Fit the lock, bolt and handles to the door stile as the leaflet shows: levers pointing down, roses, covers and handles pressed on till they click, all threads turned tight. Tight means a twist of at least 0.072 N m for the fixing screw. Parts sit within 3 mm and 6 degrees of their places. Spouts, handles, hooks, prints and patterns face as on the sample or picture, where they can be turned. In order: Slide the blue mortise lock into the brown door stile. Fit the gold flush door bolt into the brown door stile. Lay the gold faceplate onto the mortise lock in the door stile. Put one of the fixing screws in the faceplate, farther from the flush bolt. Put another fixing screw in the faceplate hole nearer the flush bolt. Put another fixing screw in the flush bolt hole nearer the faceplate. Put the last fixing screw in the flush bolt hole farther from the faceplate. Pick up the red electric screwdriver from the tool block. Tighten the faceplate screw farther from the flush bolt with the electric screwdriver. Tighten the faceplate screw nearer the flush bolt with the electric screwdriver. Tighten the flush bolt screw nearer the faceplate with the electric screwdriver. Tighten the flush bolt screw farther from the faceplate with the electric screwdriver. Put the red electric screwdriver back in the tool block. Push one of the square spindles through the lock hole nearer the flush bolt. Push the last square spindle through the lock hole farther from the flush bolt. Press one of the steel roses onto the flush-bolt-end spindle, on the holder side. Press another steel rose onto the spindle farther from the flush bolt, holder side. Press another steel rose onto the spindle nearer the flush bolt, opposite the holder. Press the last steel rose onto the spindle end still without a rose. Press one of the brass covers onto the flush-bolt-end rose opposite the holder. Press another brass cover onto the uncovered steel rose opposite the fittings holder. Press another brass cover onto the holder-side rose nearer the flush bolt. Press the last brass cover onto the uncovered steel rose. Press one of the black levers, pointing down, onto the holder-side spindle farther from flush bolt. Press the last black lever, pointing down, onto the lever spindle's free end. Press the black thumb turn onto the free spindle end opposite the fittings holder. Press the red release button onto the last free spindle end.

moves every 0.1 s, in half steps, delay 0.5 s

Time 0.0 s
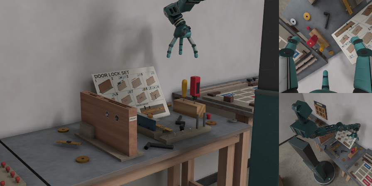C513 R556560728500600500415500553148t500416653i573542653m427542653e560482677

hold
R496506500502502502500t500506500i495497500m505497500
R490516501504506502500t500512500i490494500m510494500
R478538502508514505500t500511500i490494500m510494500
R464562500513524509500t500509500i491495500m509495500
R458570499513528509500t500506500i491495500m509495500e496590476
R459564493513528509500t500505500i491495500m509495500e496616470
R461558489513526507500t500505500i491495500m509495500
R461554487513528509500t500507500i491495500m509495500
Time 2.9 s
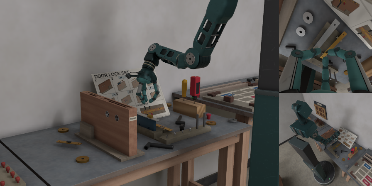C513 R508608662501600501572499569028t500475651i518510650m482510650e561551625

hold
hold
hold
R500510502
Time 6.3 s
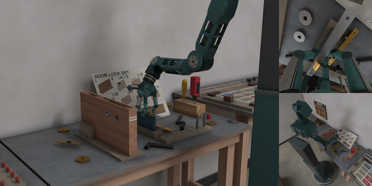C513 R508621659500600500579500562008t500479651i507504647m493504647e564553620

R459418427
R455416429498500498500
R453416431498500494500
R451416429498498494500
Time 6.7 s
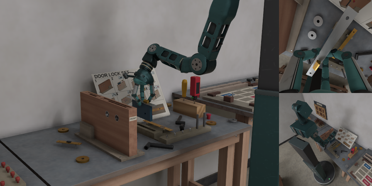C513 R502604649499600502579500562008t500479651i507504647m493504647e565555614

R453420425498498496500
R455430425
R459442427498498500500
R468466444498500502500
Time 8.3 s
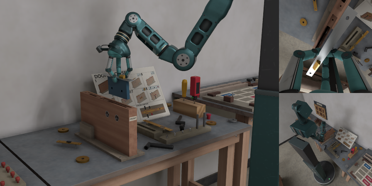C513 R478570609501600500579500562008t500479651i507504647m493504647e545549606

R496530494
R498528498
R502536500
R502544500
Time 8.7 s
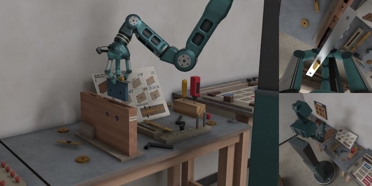C513 R477572608498600498579503562008t500479651i507504647m493504647e546549606

R498554504
R491558511
R493556513i484491489
R495548508m516491488
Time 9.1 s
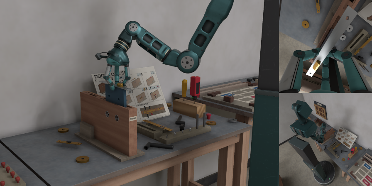C513 R476579607496600497578505562008t500479651i507504646m493504646e549551605

R496534504
hold
hold
R498520502500500496500
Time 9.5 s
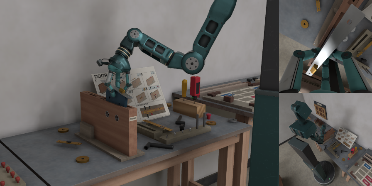C513 R477586607494600497578506562006t500478652i506503645m494503645e552552604

hold
hold
R498508500
R500492500
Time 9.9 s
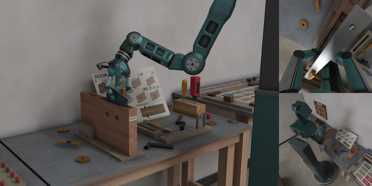C513 R476589607494600497578507562006t500478652i506503645m494503645e553553604

R502480500
R502470500
R502466500i484491487
R500468500
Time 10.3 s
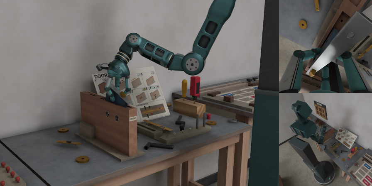C513 R476590608495600497578506562007t500478652i506503645m494503646e554553604

R500470500
R500470500
R500470500
R500470500
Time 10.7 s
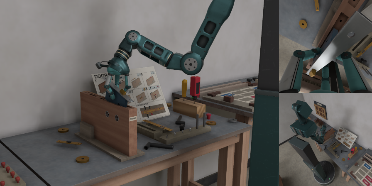C513 R476587608496600497578505562007t500478652i506503646m494503646e553553604

R502470500
R502470500
R500472500
R500476500
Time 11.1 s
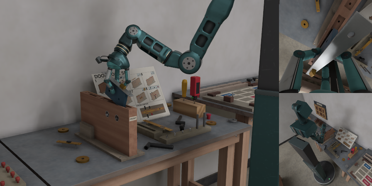C513 R476581608496600497578505562007t500478652i506503646m494503646e551552605

R500482500
R500488500
hold
R502494500
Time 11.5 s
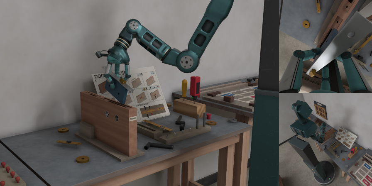C513 R476576608496600497578505562007t500478652i506503646m494503646e549551605

hold
hold
hold
R500502500496500498500
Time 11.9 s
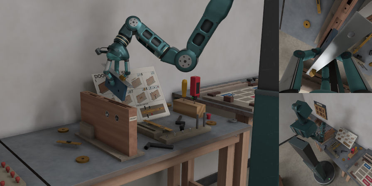C513 R476573608496600497578505562007t500478652i506503646m494503646e547550606

R500508502492500495500
R498518504485500489500
R496526506479500483500
R494530506477500482500
R497528508477500482500
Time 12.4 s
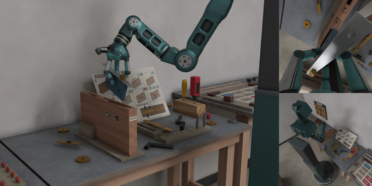C513 R476573608496600497578505562007t500478652i506503646m494503646e547550606

R498522504483500487500
R500514504489500493500
R500506500496500496500
R500502500
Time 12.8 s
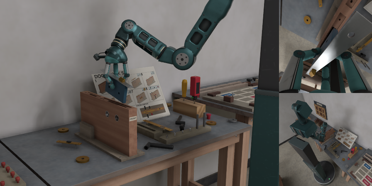C513 R476577608505599485579505561007t500478652i506503646m494503646e545548608

R500500500
R502500500
hold
hold
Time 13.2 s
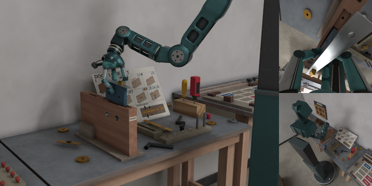C513 R475582609514596475579505561007t500478652i506503646m494503646e542546612

hold
hold
R500498500
R500502500498500500500
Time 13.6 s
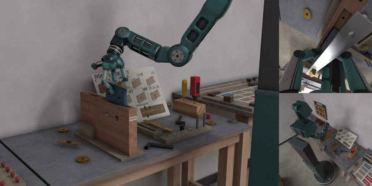C513 R475583609514596475579504561007t500478652i506503646m494503646e541546612

R500504500
R502506500
R502506500498500500500
R500508502496500498500
R498508502496500498500
R498506502496500498500
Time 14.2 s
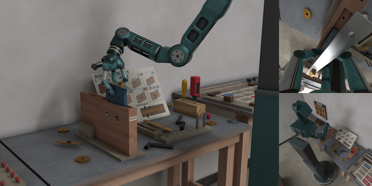C513 R475584608514596474579505561007t500478652i506503646m494503646e541546612

R500506502
R500508502
R500510500
R500508500
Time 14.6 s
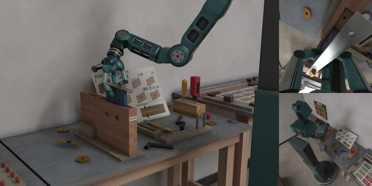C513 R475586608515595473579505561007t500478652i506503646m494503646e542546612

R500508500
R502508500498500498500
R502508500
R500508502
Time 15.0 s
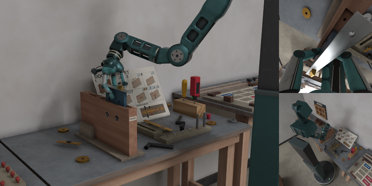C513 R475588609516595471579505561007t500478652i506503646m494503646e541545613

R498506502
R500502500
hold
hold
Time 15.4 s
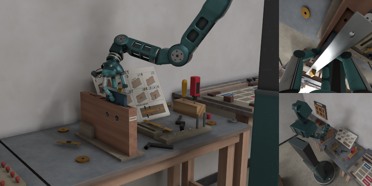C513 R475590609516594471579505561007t500478652i506503646m494503646e541545613

Rt500521490i489494493m511494493
Rt500515494i496498498m504498498
Rt500511496i500500501m500500501
R500504500t500507498i501501501m499501501
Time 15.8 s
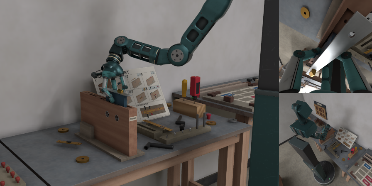C513 R475592609516594471579505560007t500478652i506503646m494503646e541545613

Rt500502499i500500499m500500499
Rt500499500
Rt500498500
Rt500499500m502499499
Rt500499500i499500499m501500499
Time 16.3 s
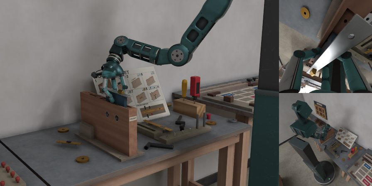C513 R475591609516594471579505560008t500478652i507504647m493504647e541545613

Rt500496500i502501500m498501500
hold
Rt500496501i502501500m498501500
Rt500496501
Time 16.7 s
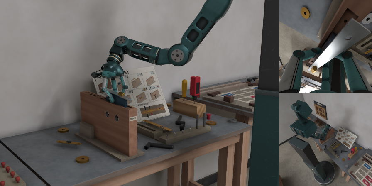C513 R475592609516594470579506560011t500477652i508505647m492505647e541545613

Rt500495501i504502501m497502500
Rt500494501i510506503m491505502
Rt500494501i513508505m487507504
Rt500500501i516509506m491505504
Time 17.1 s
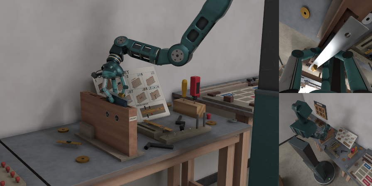C513 R475592609516594470579506560014t500476651i509505647m491505647e541545613

Rt500504500i517510507
R500504502i519511507
Ri520511507
Ri521512507m499500500
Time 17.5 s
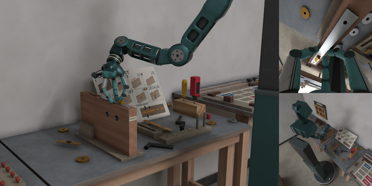C513 R475592609516594470579506560024t500470652i512507647m486508648e541545613

Ri522512507
Ri523513507
R500504504504500502500i524514507
R500498504510500503500i525515507
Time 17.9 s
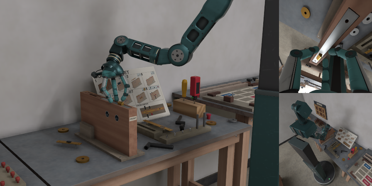C513 R475591608516594471579506561033t500471653i517510649m477513652e541545613

R502488504519500509500i525514506
R502478502525500512500
R502468498527500516500i506503501
R502462496529500516500i487493497
R504468496523500512500i483490496
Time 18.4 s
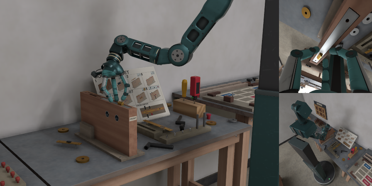C513 R475590608515595471579506561036t500472652i520511650m476514652e541545612

R502476498517500509500
R500488500i493496498
R500494502
R500496502
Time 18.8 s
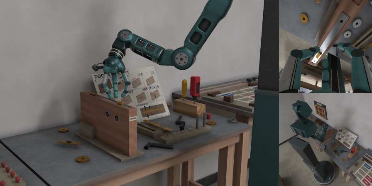C513 R475586609507599487579503561053t500472652i542524656m476514652e545549608

R500496500
hold
hold
hold
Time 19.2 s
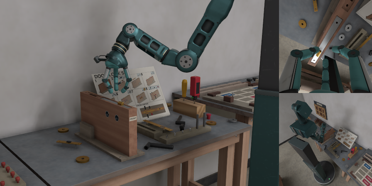C513 R475581609500600500579500561040t500472652i526515653m476514652e548550605

hold
hold
Rt500492503i507504503m493504503
R500500500t500474505i523513505m477513505
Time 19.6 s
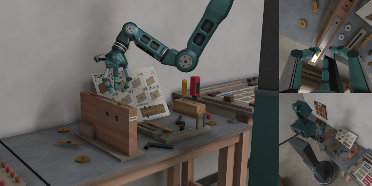C513 R475580609500600499579500561039t500472652i524514652m476514652e547550605

Rt500460503i538522503m462522503
Rt500456497i540523497m460523497
Rt500469495i528516495m472516495
hold
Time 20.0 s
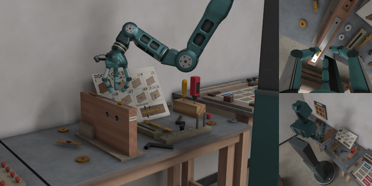C513 R475580609500600499579500561039t500472653i524514652m476514652e547550605

hold
hold
hold
R492496499500496504500t500506500i498499500m502499500
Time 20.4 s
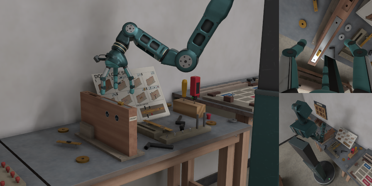C513 R475580609500600499579500561131t500426655i564537656m436537656e547550605

R482492497502492506500t500513500i493496500m507496500
R464484495505484510500i490494500m510494500
R445476492507478516500t500509499i491495499m509495499
R427466489509472521500t500505499i491495499m509495499
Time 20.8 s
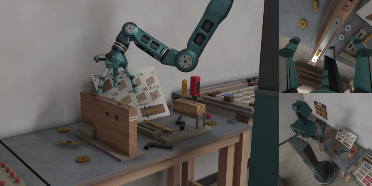C513 R475580609500600499579500561148t500416653i573542653m428542653e547550605

R419462486510468525500t500504500i491495500m509495500
R415456484512466527500t500504500i490494500m510494500
R417456486512468525500t500506500i490494500m511494500
R425458487510472523500t500508500i490494500m510494500
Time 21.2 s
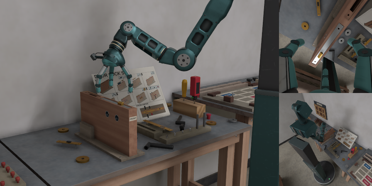C513 R470578608495600501574503568129t500428653i564537653m436537653e545549605

R439464488509478521500t500508500i490494500m510494500
R457474491507484516500t500508500i490494499m510494498
R474484496505490510500t500508500i490494494m510494494
R488492499t500508500i490494489m510494489
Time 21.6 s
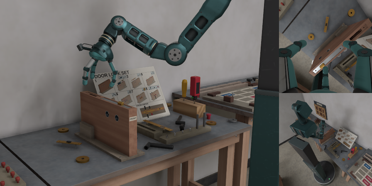C513 R453570605477597506556508583108t500434652i553530653m448530653e536543605

Rt500510500i489494485m511494486
Rt500512494i491495490m509495490
Rt500512490i496498495m504498495
Rt500511487i497499499m502499499
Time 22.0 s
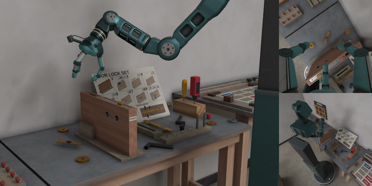C513 R441563603464593507542509590082t500444652i540523652m460523651e529538605

Rt500510491i499499499m501499499
Rt500502501i498499499m502499499
Rt500496504i499500500m501500500 B504500500
Rt500500498 B516500501
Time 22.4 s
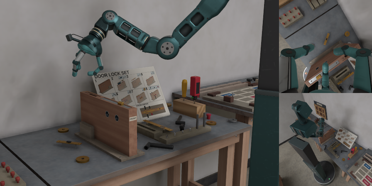C513 R440562603463592507541509591053t500458649i527516637m473515637e528537605

Rt500504494 B531500502
Rt500502497i499499500m501499500 B546500504
B555500505
Rt500499500 B561500505
